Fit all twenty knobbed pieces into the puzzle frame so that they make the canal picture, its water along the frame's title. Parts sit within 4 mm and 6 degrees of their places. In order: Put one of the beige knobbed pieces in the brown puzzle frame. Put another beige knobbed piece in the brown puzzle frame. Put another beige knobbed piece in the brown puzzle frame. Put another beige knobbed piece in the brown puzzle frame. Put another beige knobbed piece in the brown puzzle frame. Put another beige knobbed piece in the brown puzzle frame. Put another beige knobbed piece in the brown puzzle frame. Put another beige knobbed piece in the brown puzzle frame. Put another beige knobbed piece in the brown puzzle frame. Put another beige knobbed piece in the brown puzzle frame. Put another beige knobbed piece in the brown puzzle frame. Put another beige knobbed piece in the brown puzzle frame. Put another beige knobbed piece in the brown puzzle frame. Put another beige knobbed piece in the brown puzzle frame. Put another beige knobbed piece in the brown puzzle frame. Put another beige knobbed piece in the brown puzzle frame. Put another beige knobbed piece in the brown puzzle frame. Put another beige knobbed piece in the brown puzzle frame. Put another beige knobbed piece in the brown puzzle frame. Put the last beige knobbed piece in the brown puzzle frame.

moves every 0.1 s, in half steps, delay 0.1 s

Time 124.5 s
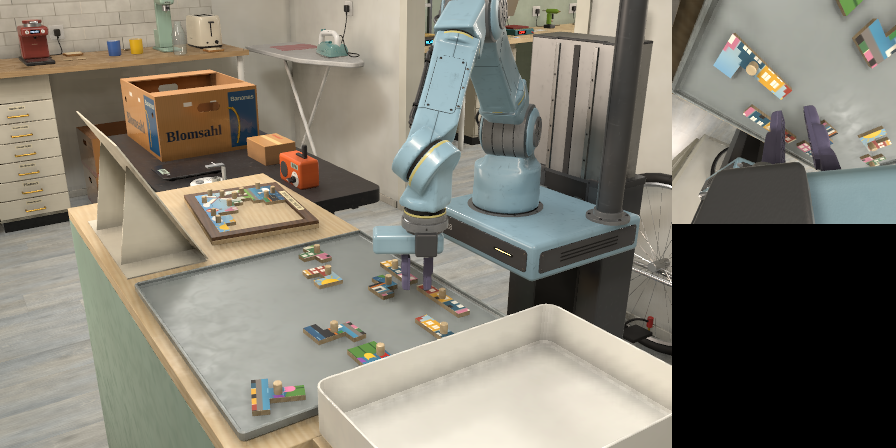C521 R533620495500600500400500502021e558523557

R527528469498480500500
R514528484498484500500
R507522493500490500500
R502516498
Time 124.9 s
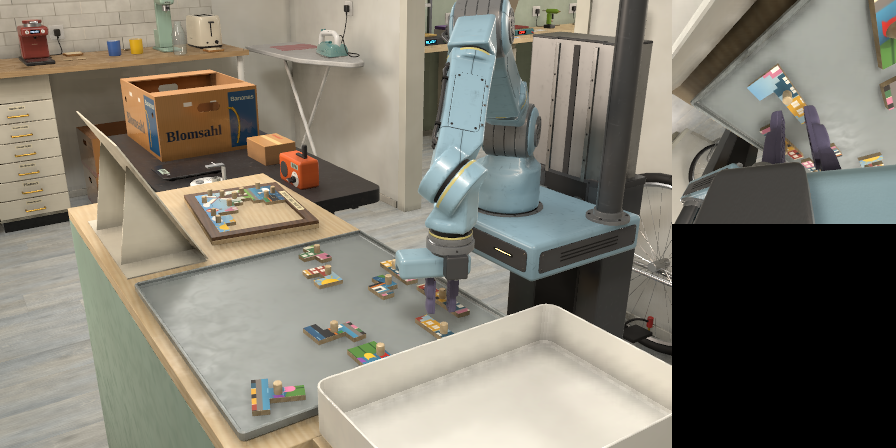C521 R539625487500600500401500487021e560529551

R500508500500498500500
hold
R500502500
hold
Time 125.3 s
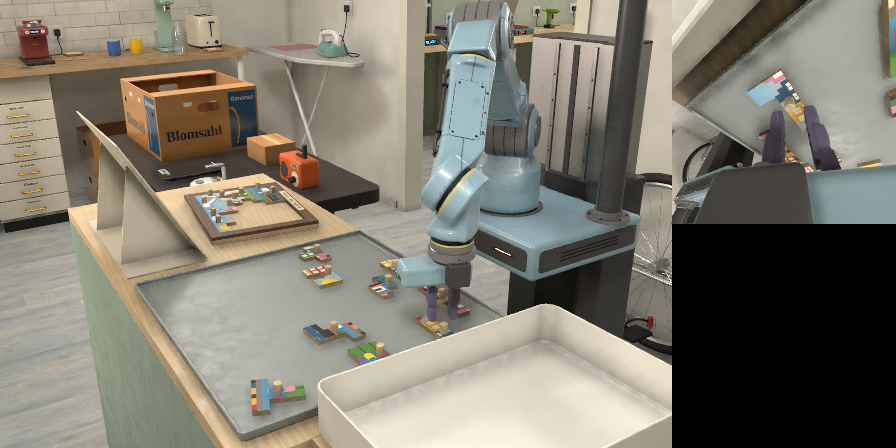C521 R540628487500600500401500484021e559530550

R500500500
R500504500
R500514500
R500520500
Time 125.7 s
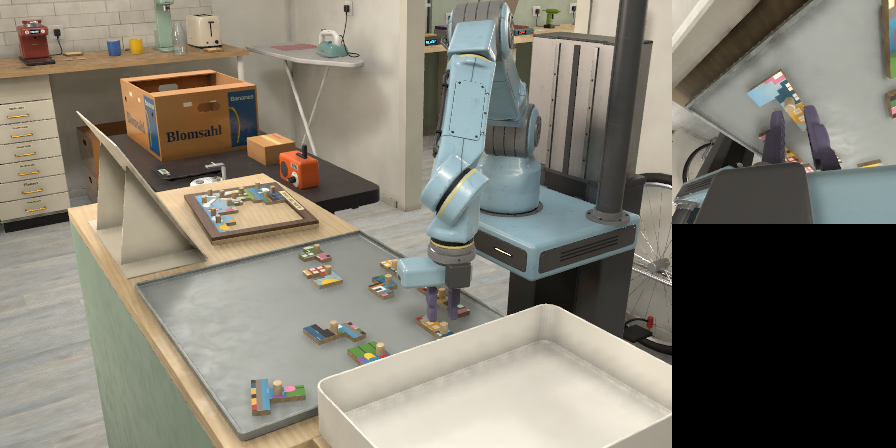C521 R540628487500600500401500485021e559530550

R500520502
R500516500
R498512500
R498506498
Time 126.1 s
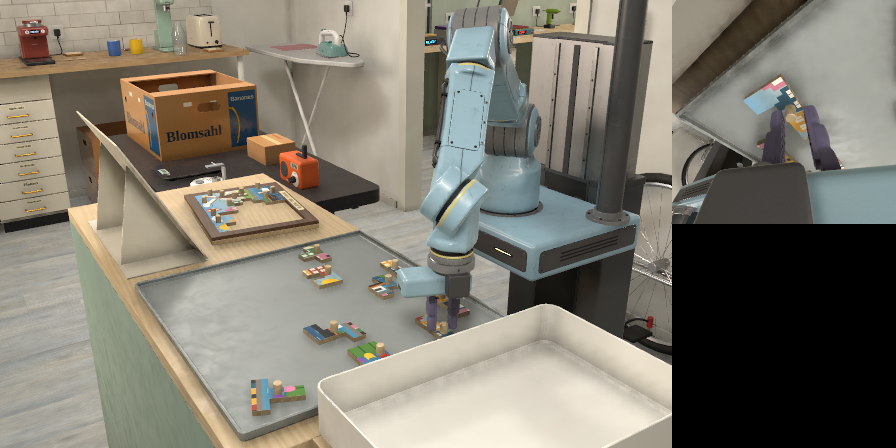C521 R540632487500600500401500485021e559532549

hold
R500500500
hold
hold
R500500500500500500479
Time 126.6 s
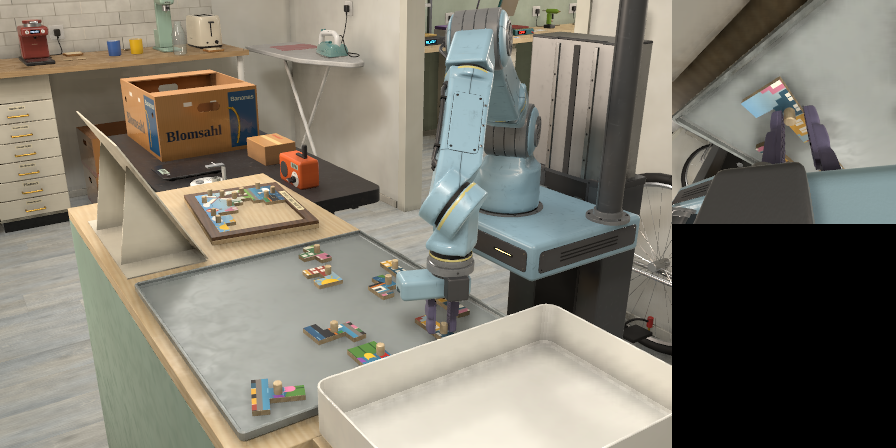C521 R540633487500600500401500485021e559533549

hold
hold
hold
hold
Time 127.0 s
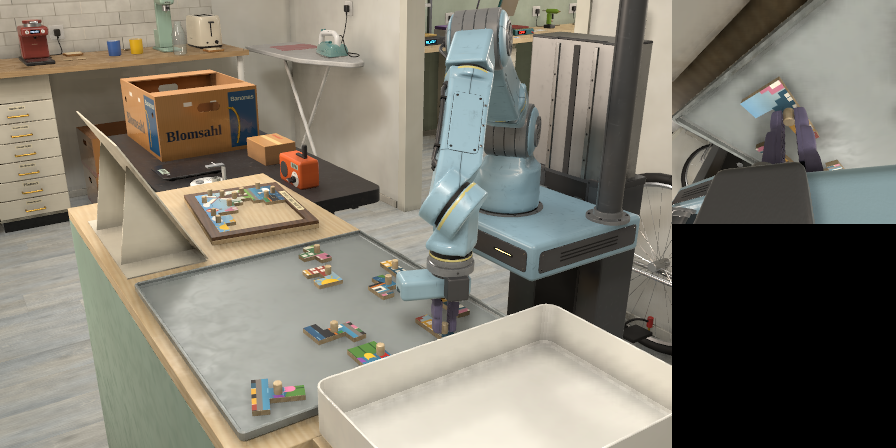C521 R540633487500600500401500485010e559533549

hold
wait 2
R500484500
R498468502500502500500
R492450511500512500500
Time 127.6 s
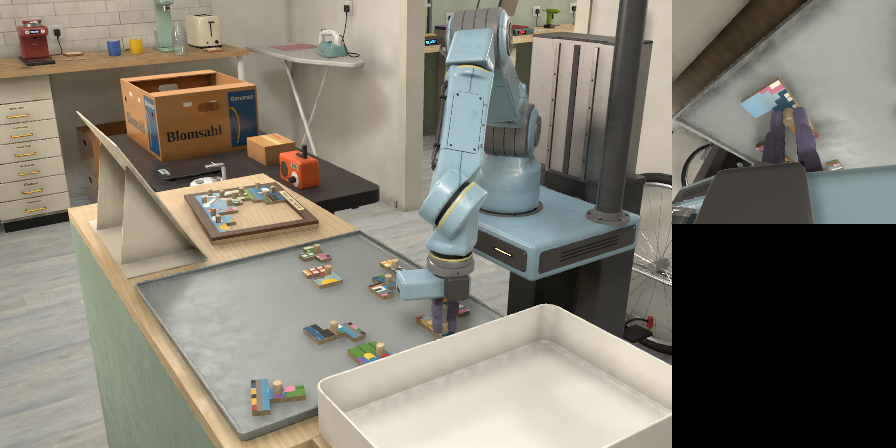C521 R540632487500600500401500485010e559532549

R480444526500524500500
R460452553500540500500
R440468579500554500500
R426484595500564500500
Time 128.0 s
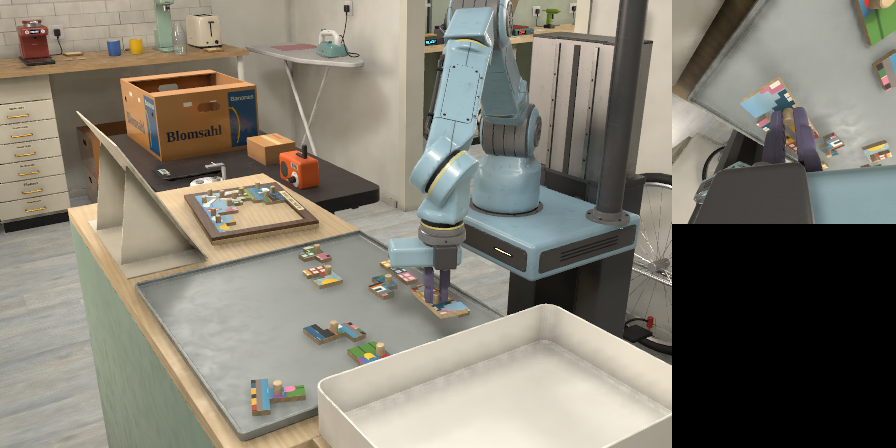C521 R535621493500600500400500502010e559524555

R423494602500568500500
R423498602500568500500
R423500602500566500500
R421500602500566500500e481484533
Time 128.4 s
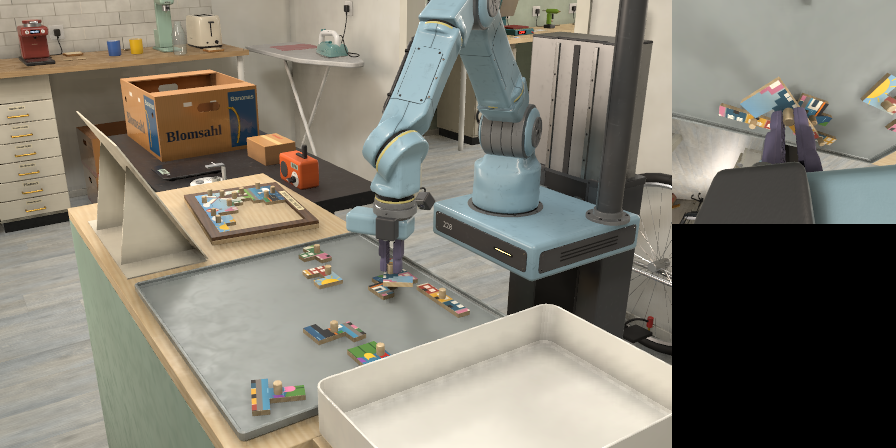C521 R517619517500600500416500555010e554515568

R422500604500568500500
R422498604500568500500
R422500604502568500500
R421500602502568500500
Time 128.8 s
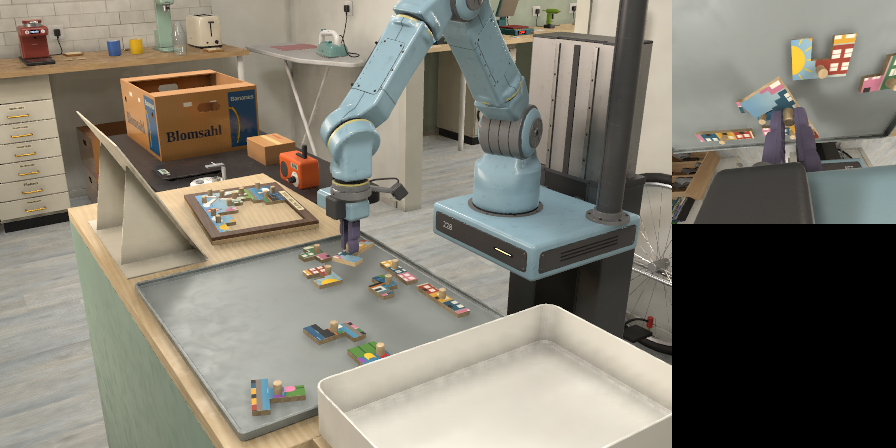C521 R502619537500600499449500586010e550514574

R423500602500566500500
R422500604500568500500
R422502604500568500500
R423500600500566500500
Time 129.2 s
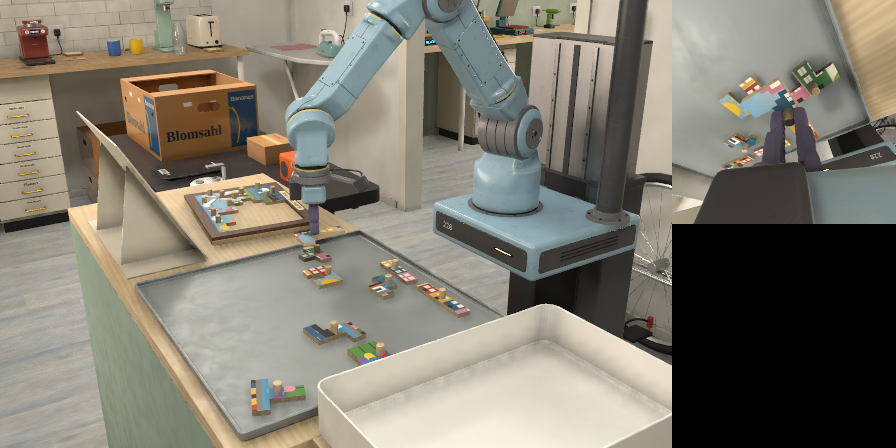C521 R485619559500600500498500600010e542514580

R424500604500566500500
R424500604500566502500
R423500600500566502500
R423500602502568500500
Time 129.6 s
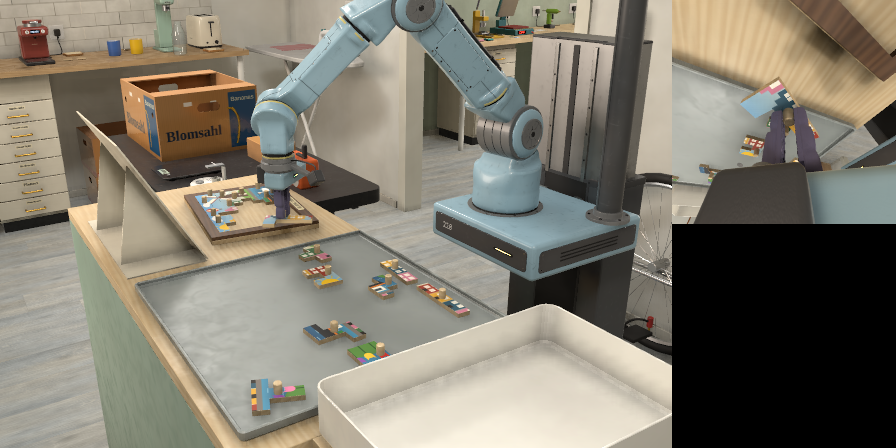C521 R468619582500600500546500589010e533518586

R423500602500566500500
R428502595500566500500
R435504588500566502500
R445510572500564502500
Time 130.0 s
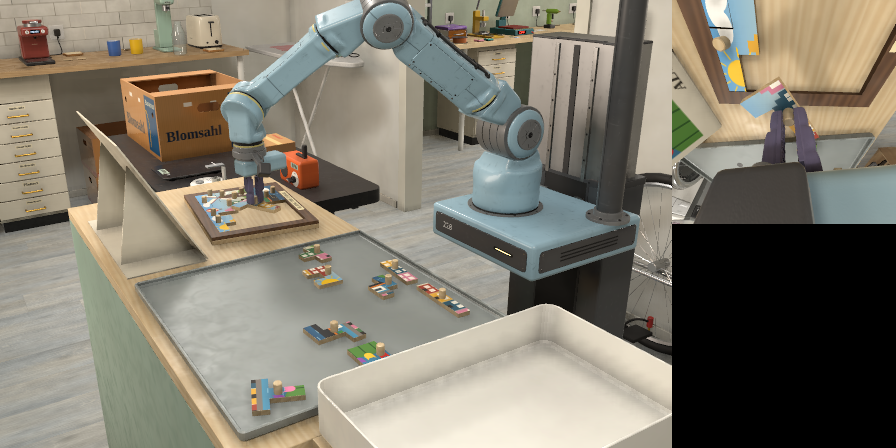C521 R452619604500600500584500554010e521527592

R455514560500562500500
R466524542500552500500
R480530526500538502500
R492526511500520502500
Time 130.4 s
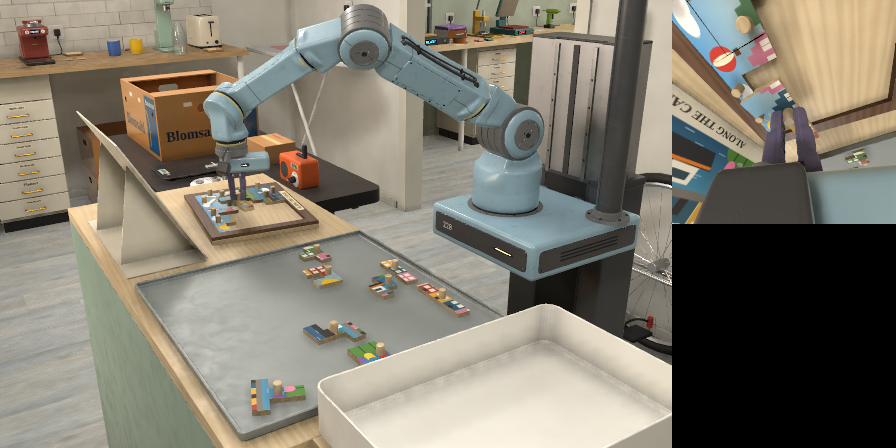C521 R442623617501600500599499512010e512536595

R498522502
R500516500
R502510500
hold
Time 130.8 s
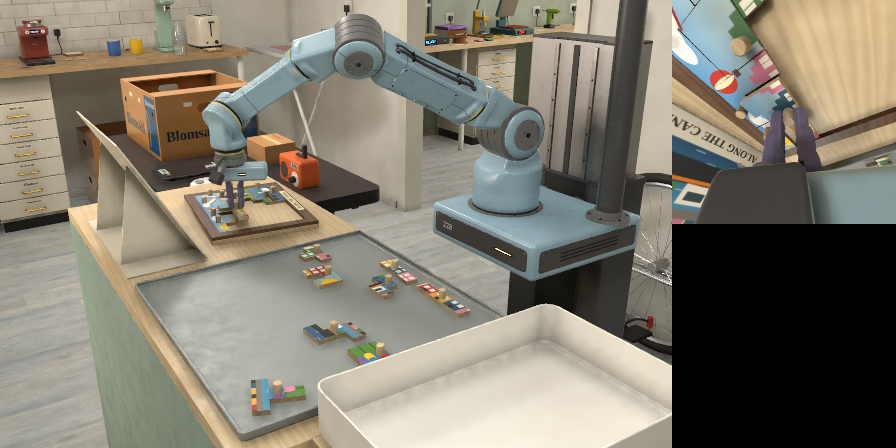C521 R441628618500600500600500503010e510540595

hold
hold
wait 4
R500504500
R500508498
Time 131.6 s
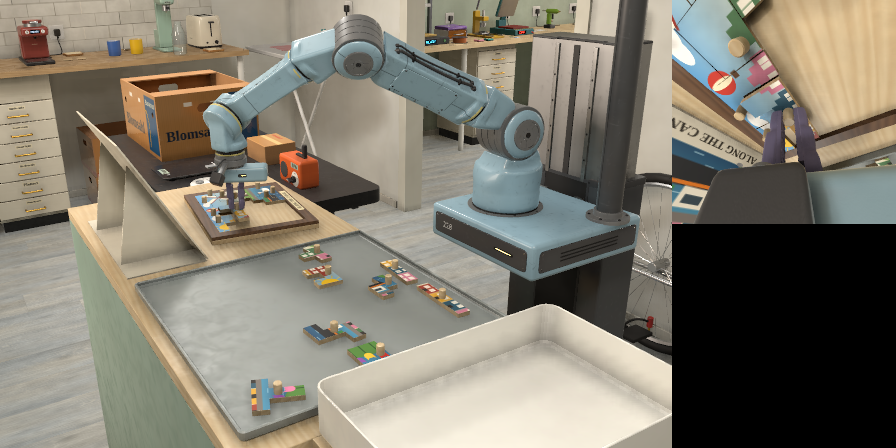C521 R441628618500600500600500503010e510540595

R500508498
R500506500
R500506500
R500506500
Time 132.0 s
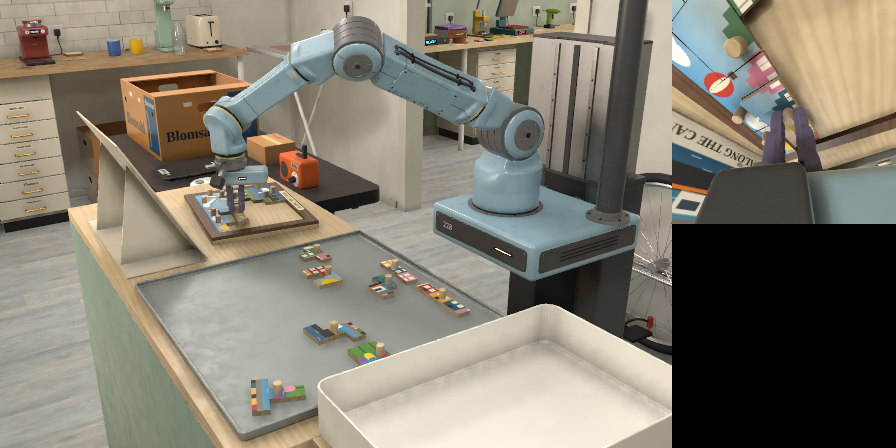C521 R441630618500600500600500503010e509541595

R500506500
R498508500
R498508498
R500506498
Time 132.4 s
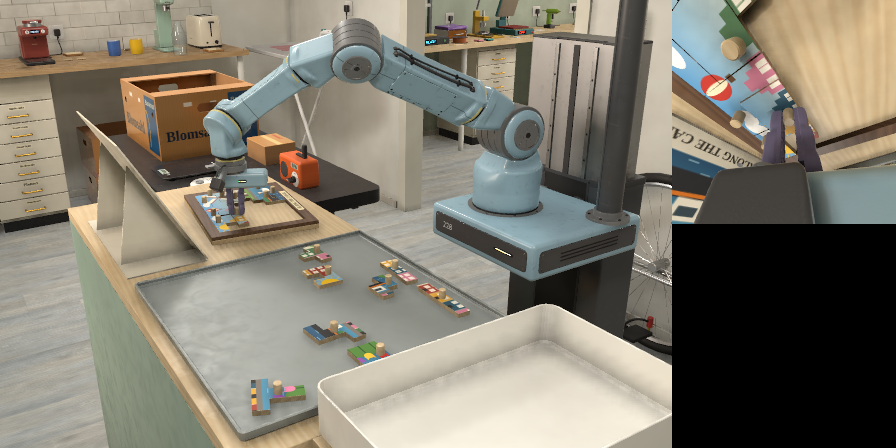C521 R441631618500600500600500503010e509542595

R500504500
hold
R500500500
hold
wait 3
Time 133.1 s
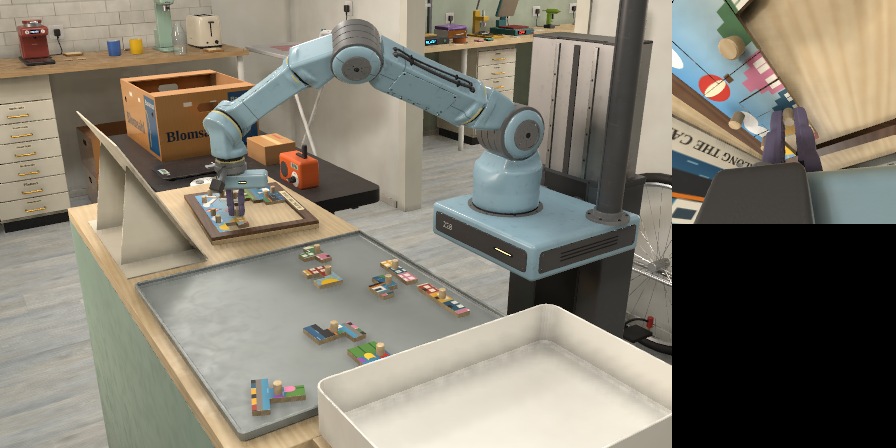C521 R441632618500600500600500503010e509542595

hold
R500500500500500500510
hold
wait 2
R498498500
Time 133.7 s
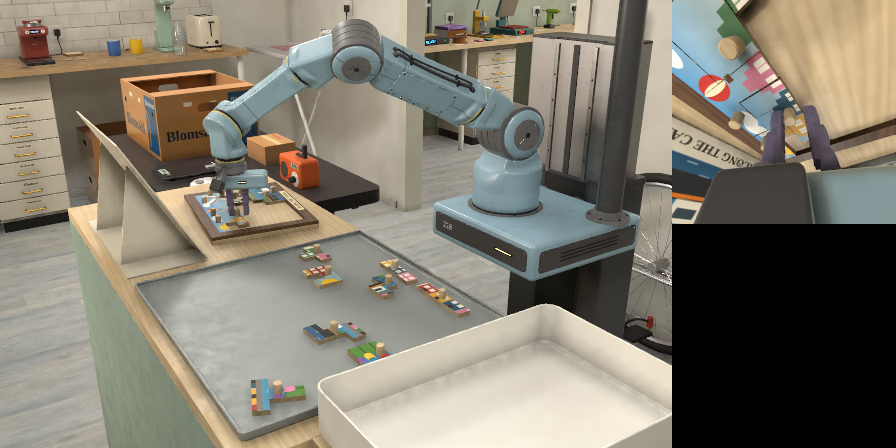C521 R441632618500600500600500503021e509542595

R498484500
R500468500500498500500
R508454489500486500500
R516448475500474500500
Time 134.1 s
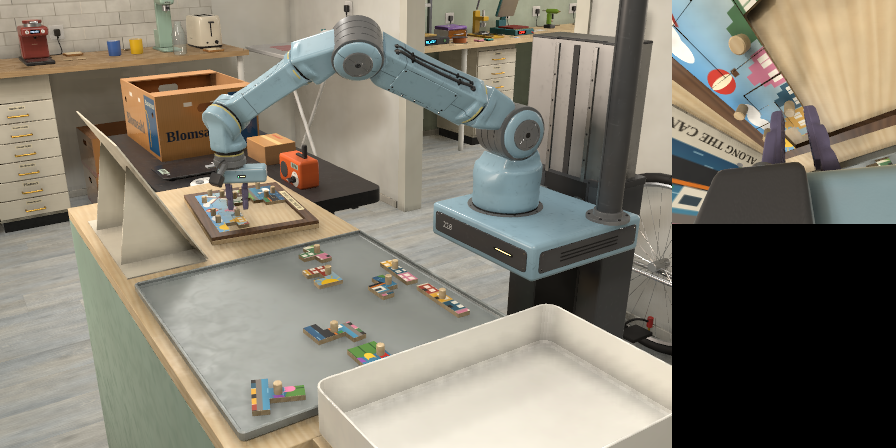C521 R441626617500600500600500508021e511538595

R535458452500456498500
R550474431500440498500
R556490422500432500500
R556498420500428500500
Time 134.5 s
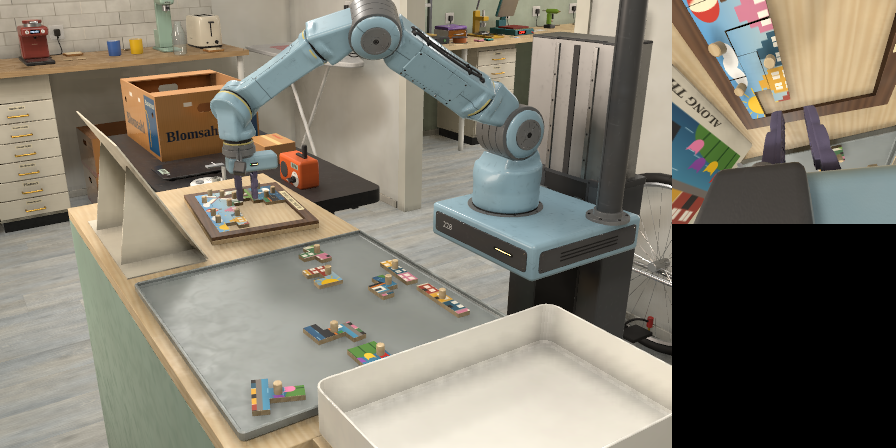C521 R449620606500600500591500541021e517530593

R556500422500426500500
R558500420500426498500
R556498422500428498500
R556500422500428500500
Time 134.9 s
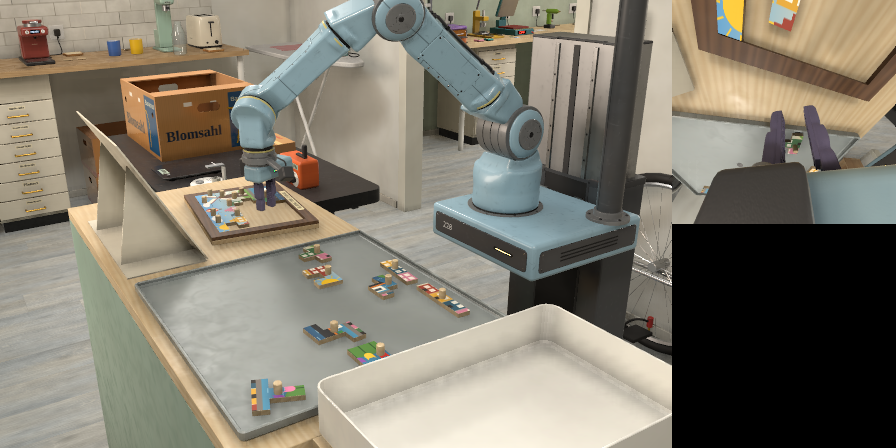C521 R461619589500600500556500583021e527522589

R556500422500428500500
R558500420500428500500
R558500420500428500500
R558500422500428500500
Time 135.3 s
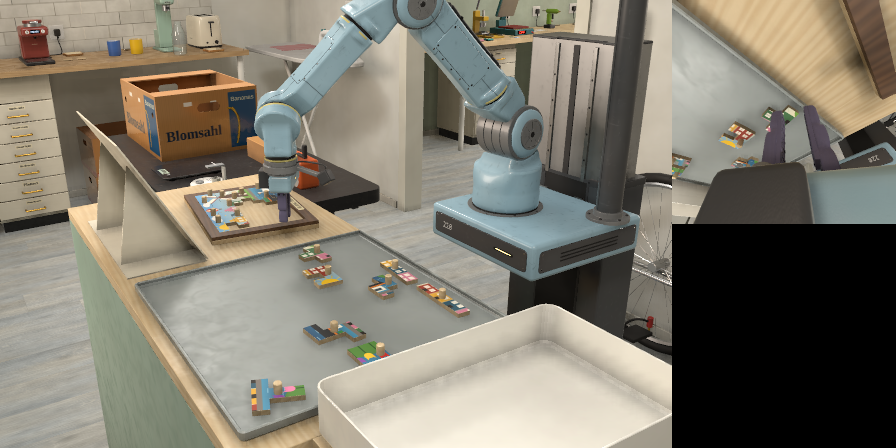C521 R474619572500600500505500600021e534517586

R558500420500426498500
R556502422500426498500
R556504422500428500500
R554510424500428500500
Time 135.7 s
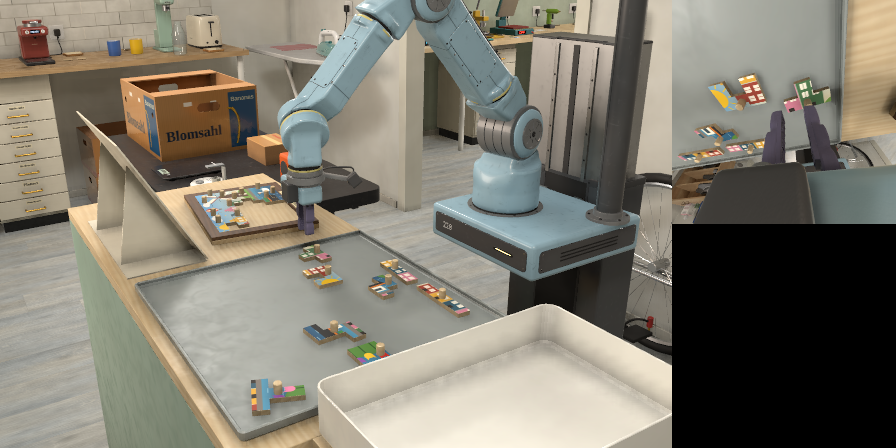C521 R486620555500600500451500587021e539515583

R545520438500430500500
R531528454500432500500
R518530475500444500500
R508528489500460498500
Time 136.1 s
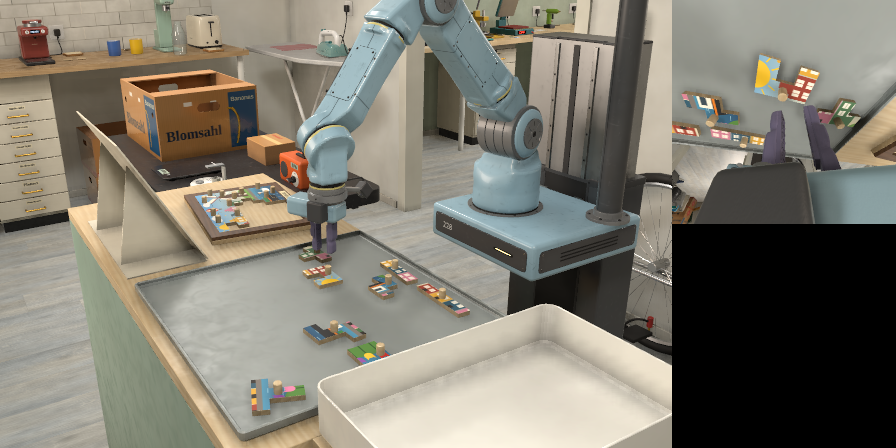C521 R495624542500600501414500551021e540516580

R504520497500478498500
R500512500
hold
hold
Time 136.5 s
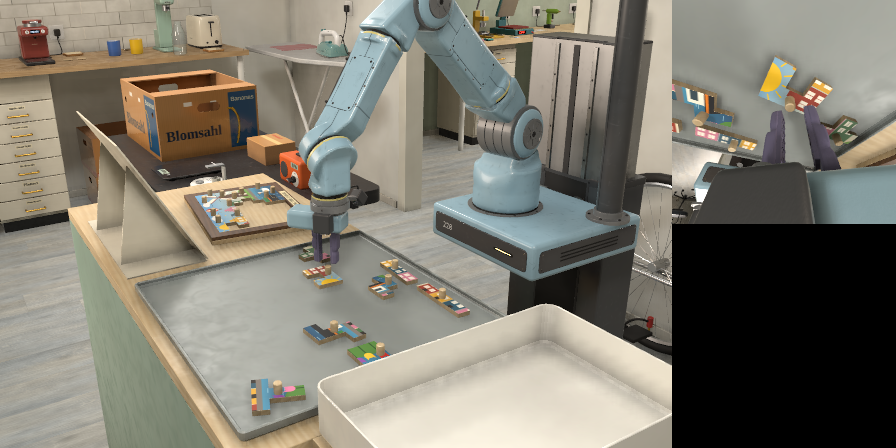C521 R495628542501600501408500539021e537518579

hold
hold
R500508498
R500518498
R498522498
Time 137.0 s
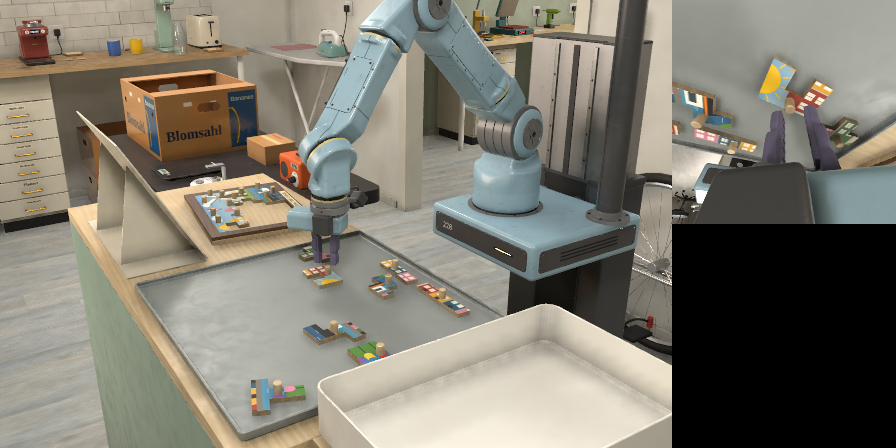C521 R495629541501600500408500539021e537519579

R498518500
R498514500
R498510500
hold
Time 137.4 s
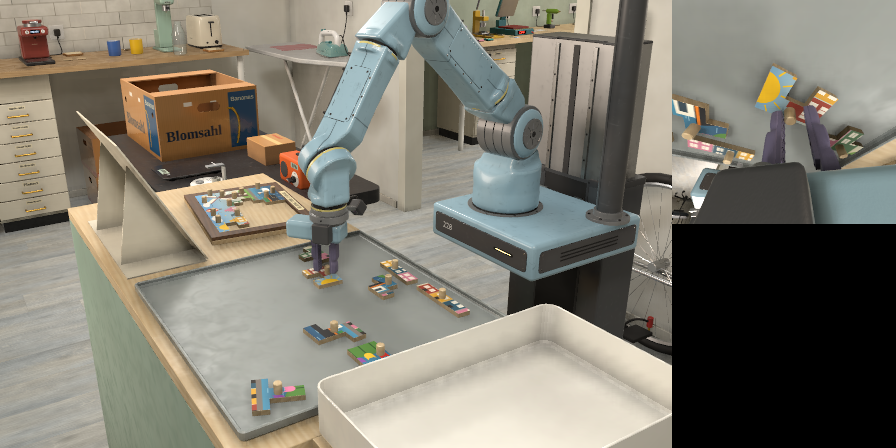C521 R495633541501600501408500539021e535521577

hold
hold
R500500500500500500479
hold
hold
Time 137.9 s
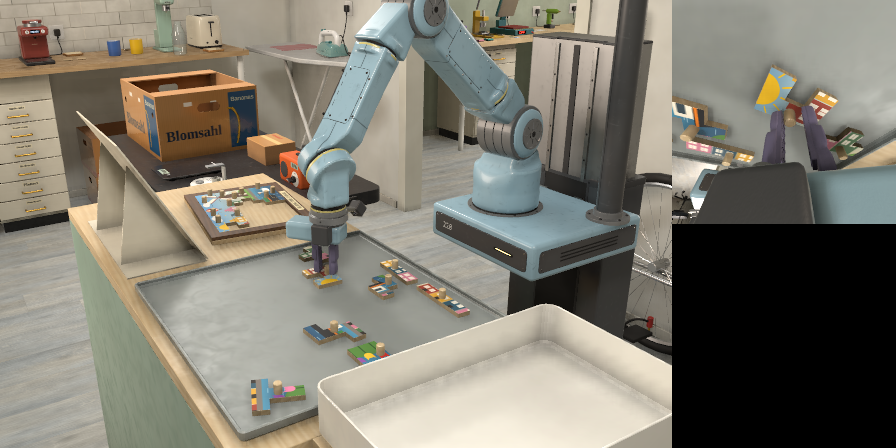C521 R495633541501600500408500539014e535522577

hold
hold
hold
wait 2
R500484500
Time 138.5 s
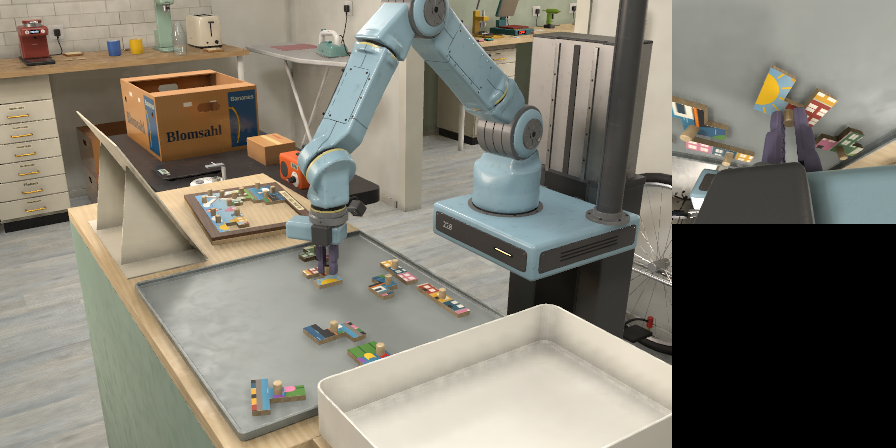C521 R495633541501600500408500539010e535522577

R498466502500502500500
R492450511498510502500
R480446526500522500500
R460452551500540500500
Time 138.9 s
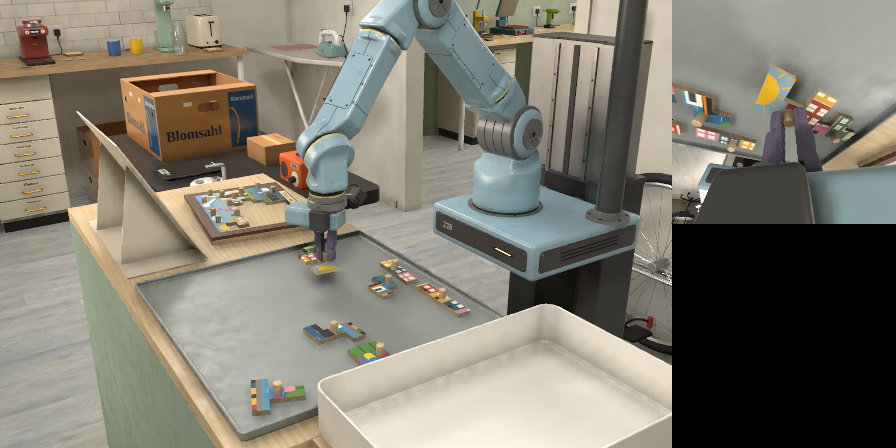C521 R493625543500600500410500544010e537518580

R441468574500554500500
R431484586500562500500
R429494589500564500500
R429500589500564500500e473512519
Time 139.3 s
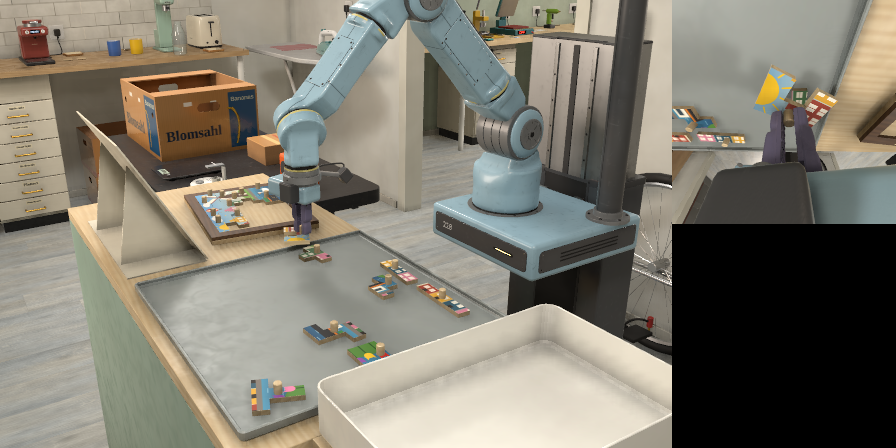C521 R481619559500600500435500576010e536515587

R430500591500564500500
R429502589500566502500
R430502591500566502500
R431500586500564500500
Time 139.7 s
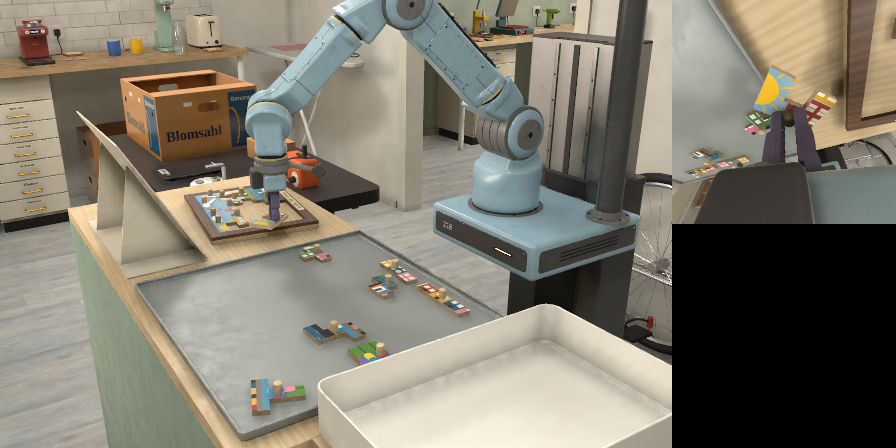C521 R465619578500600500479500598010e530518591

R433502584500564500500
R441510573500562500500
R453516558500558500500
R466524542500550502500
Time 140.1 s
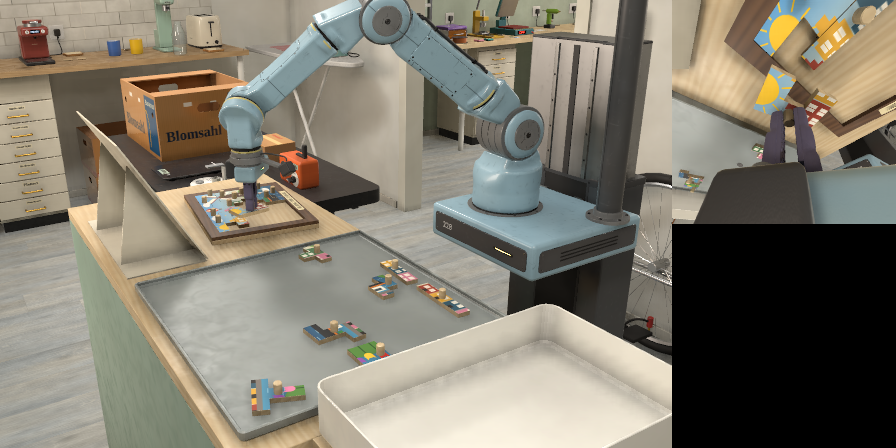C521 R451621597500600500531500595010e519526596

R480530526500538502500
R492526511500520500500
R498522502
R500516500
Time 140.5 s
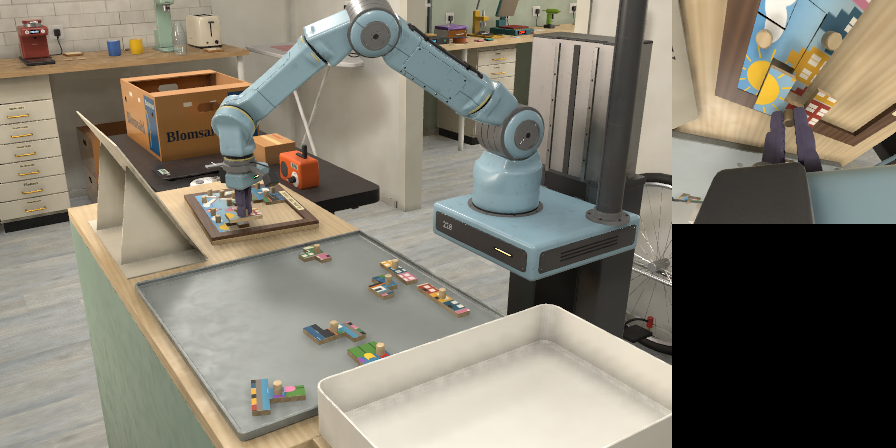C521 R448626600500600500548501588010e516530596

R500510500
R500504500
hold
hold
hold
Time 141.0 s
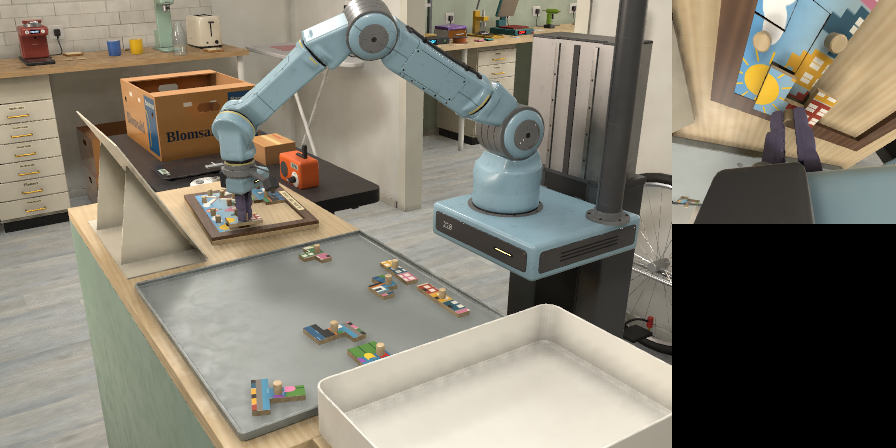C521 R448628600500600500547501588010e515531596

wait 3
R500502500
R500506500500500498500
R500508500
R500506500
R500506500
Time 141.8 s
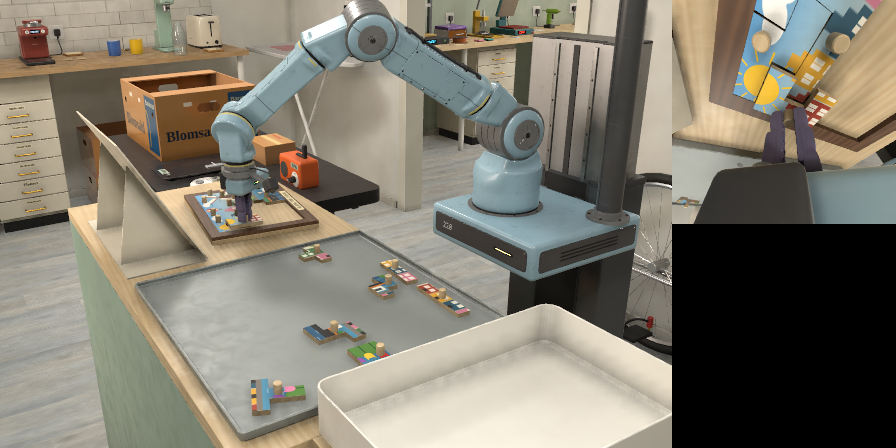C521 R448629600501600499547500588010e515532596

R500506502
R500508500
R500508500
R500508498
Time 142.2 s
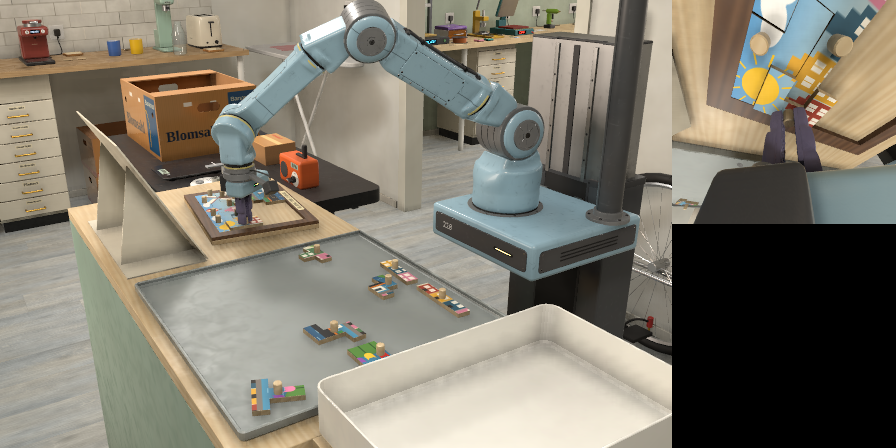C521 R448630600501600499547500588010e514533596

R498506500
hold
hold
R500500500
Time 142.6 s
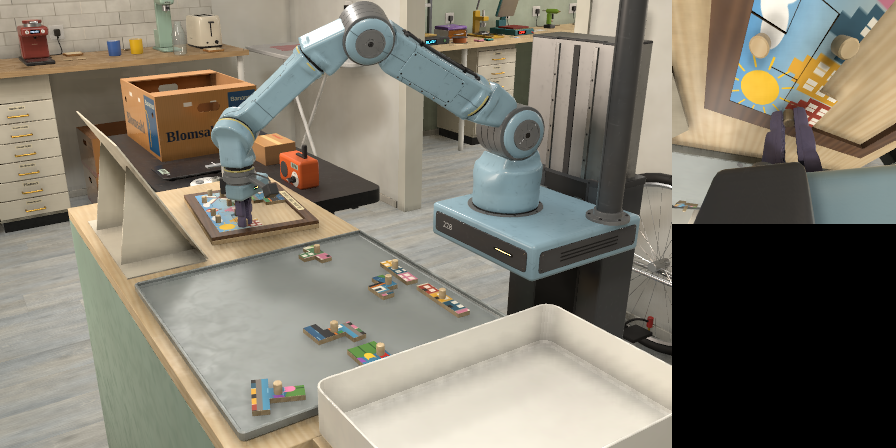C521 R448632600501600499547500588010e514534596

hold
hold
R500500500500500500510
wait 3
R500492500
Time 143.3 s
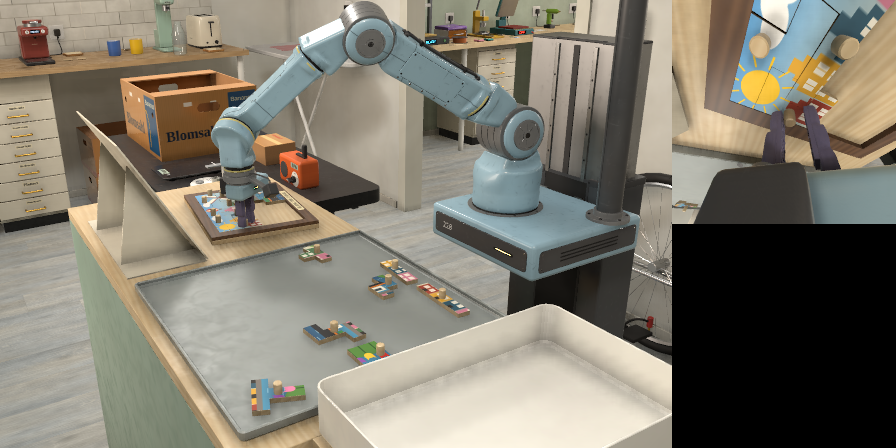C521 R448632600501600499547500588020e514533596

R500478498
R505460495500496500500
R516448487500488500500
R540450473500478500500
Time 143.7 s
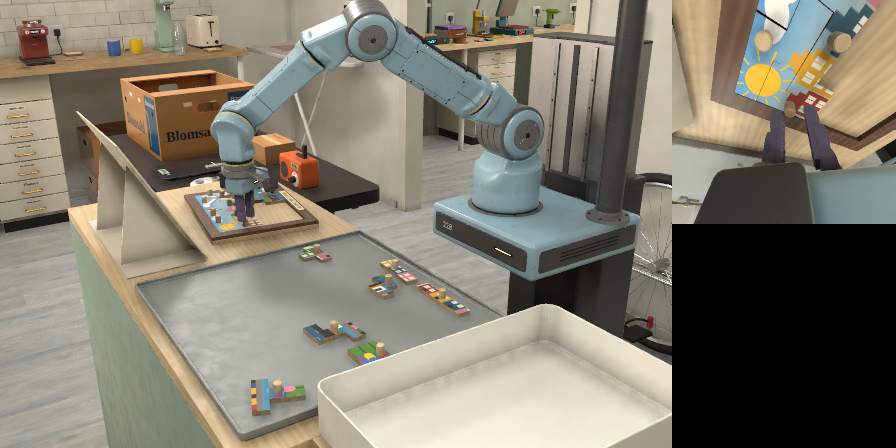C521 R448627600501600499546500589020e516531596

R569466452500468500500
R587484437500462500500
R595494434500458500500
R595498436500456500500
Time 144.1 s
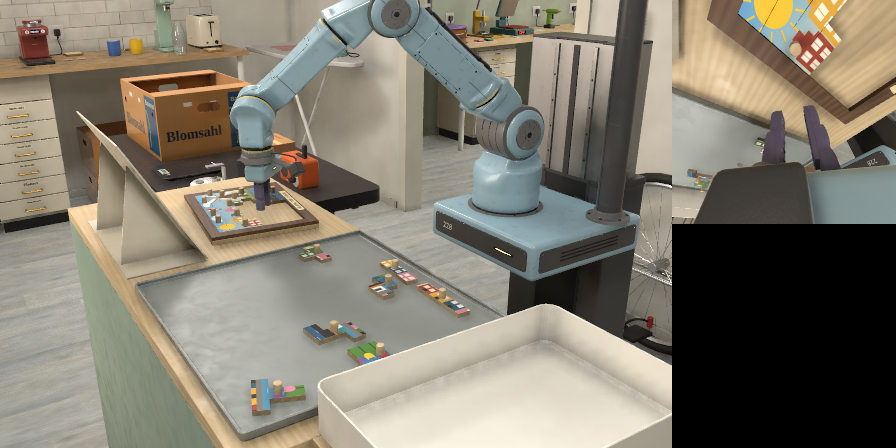C521 R464619588500600499522501598020e530517593

R595500436500456500500
R593500434500458500500
R595500434500456500500
R597500434500456500500
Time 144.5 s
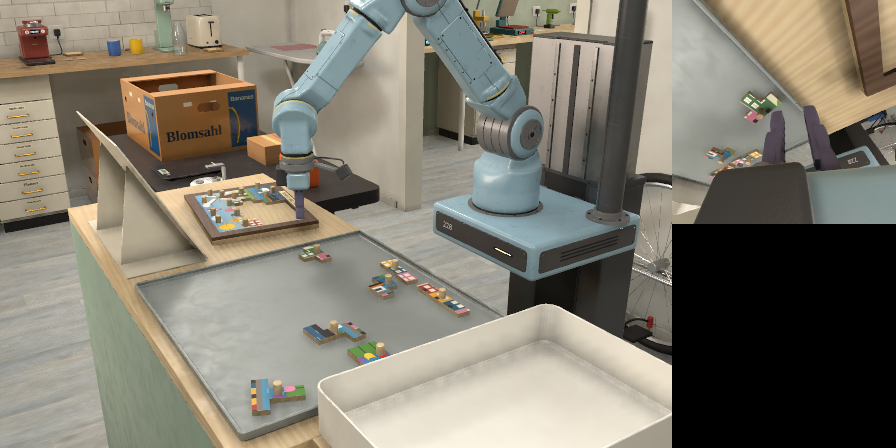C521 R485619574500600499489501599020e542510589

R593500434500456500500
R594500432500456500500
R595500434500456500500
R591502438500456500500
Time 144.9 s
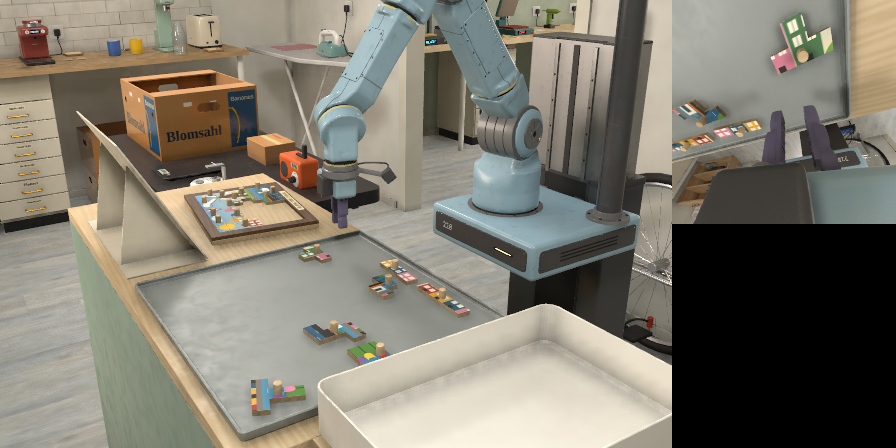C521 R503619562500600499461500592020e550506587

R584508442502456500500
R571516450500458500500
R553526463500458498500
R533528476500462498500
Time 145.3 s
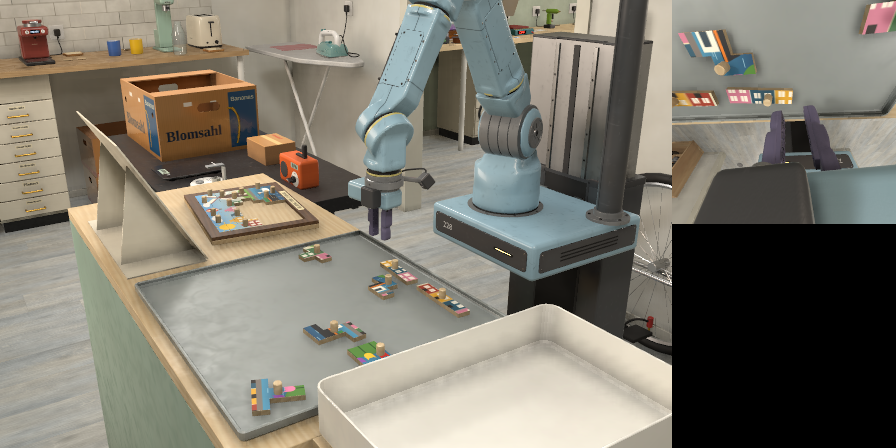C521 R521621549499600500433500574020e557505582

R518528487500470500500
R508522497500482500500
R502516500
hold
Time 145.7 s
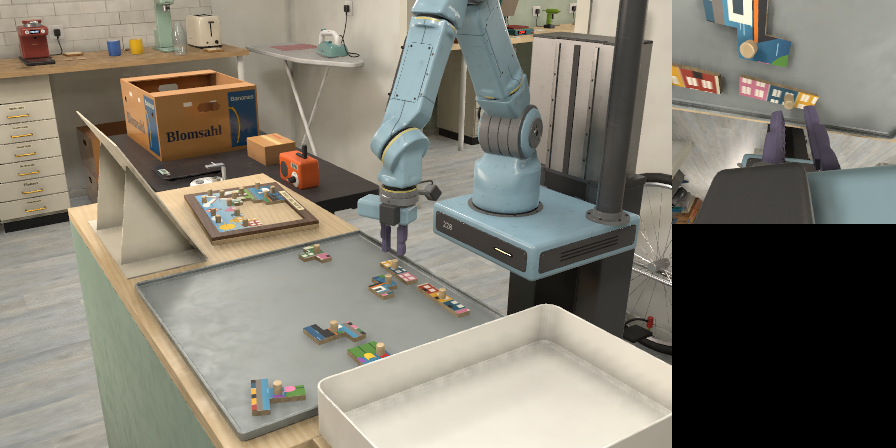C521 R526627546500600500418500557020e555508579

R500504500
hold
hold
hold
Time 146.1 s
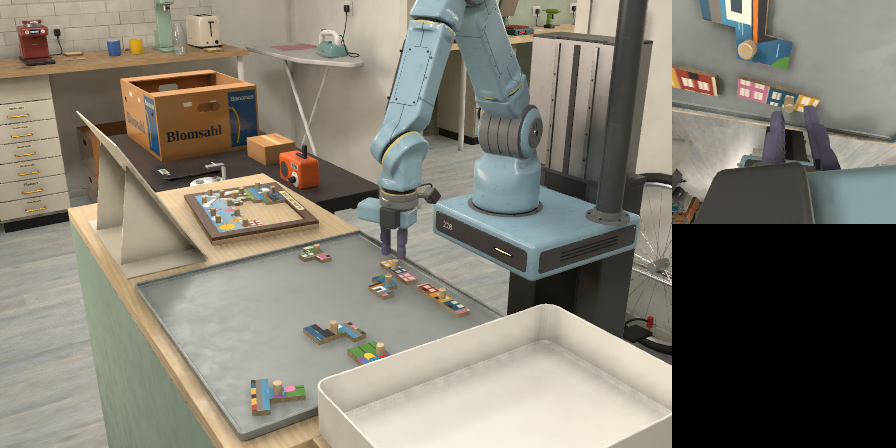C521 R526628546500600500418500557020e555508578

R500508500500498500500
R500518500500496500500
R500522500
R500518500
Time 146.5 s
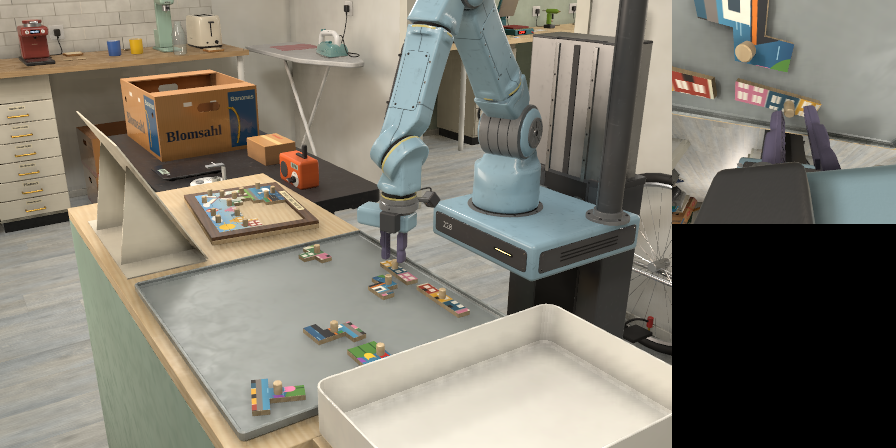C521 R526631546500600500417500555020e553510577

R500514500
R498508500
hold
hold
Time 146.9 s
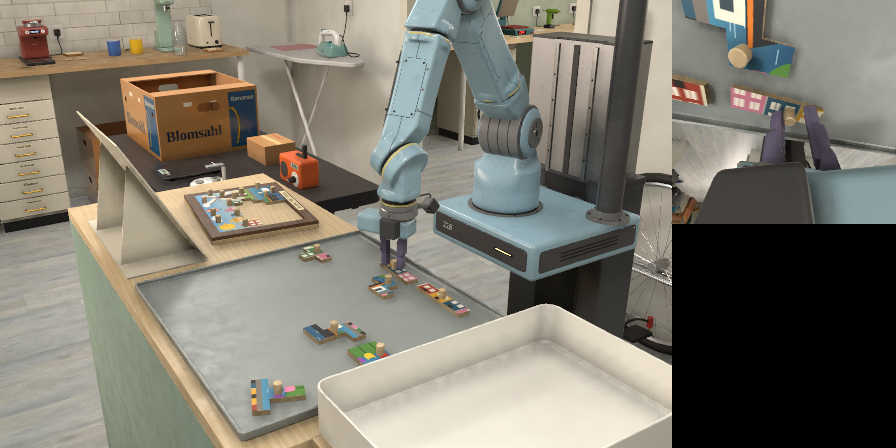C521 R526633546500600500417500555020e552511576

hold
R500500500500500500480
hold
hold
hold
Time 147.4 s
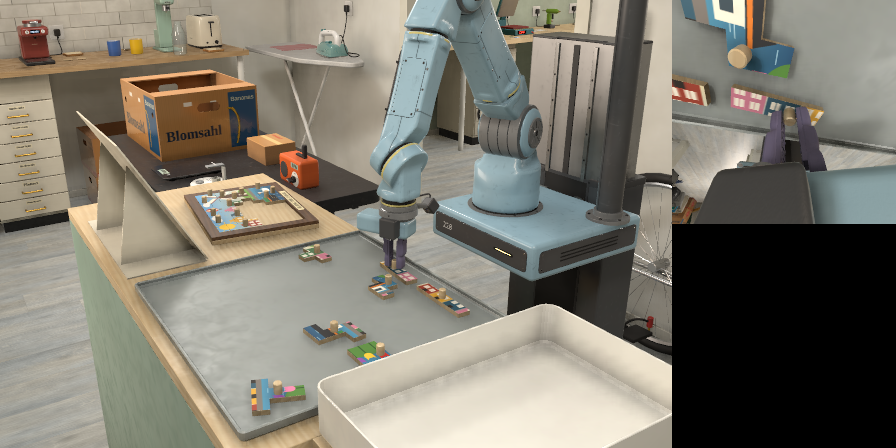C521 R526633546500600500417500555011e552511576

hold
hold
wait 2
R500486500
R498468500500502500500
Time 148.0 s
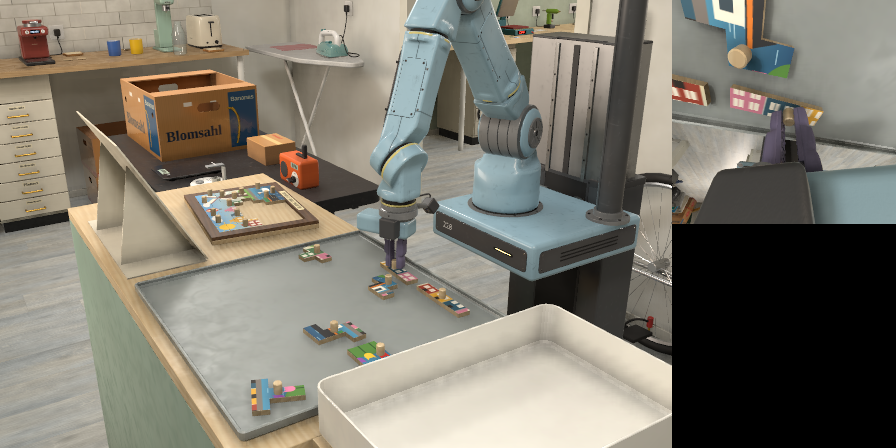C521 R526633546500600500417500555011e552511576

R491450510500512500500
R479444522500526500500
R460454539500544500500
R446468551500560500500
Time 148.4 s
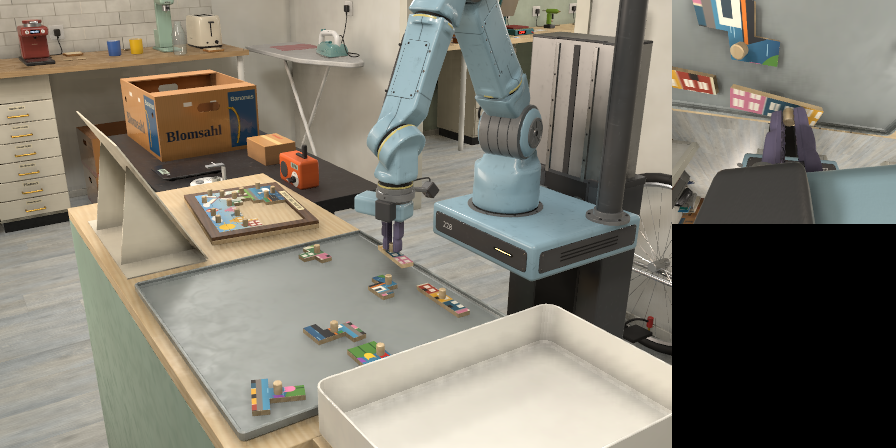C521 R524624548500600500422500563011e556506581

R439484559500568500500
R437494561500572500500
R435500561500572500500e480508503
R435500561500572500500
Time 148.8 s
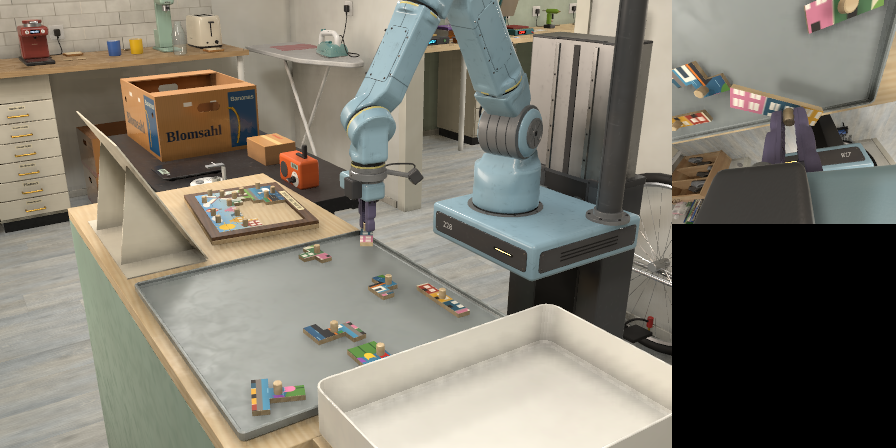C521 R511619560500600500461500592011e554504586

R437500561500572500500
R437500561500570500500
R437500559502570500500
R437500561500572500500
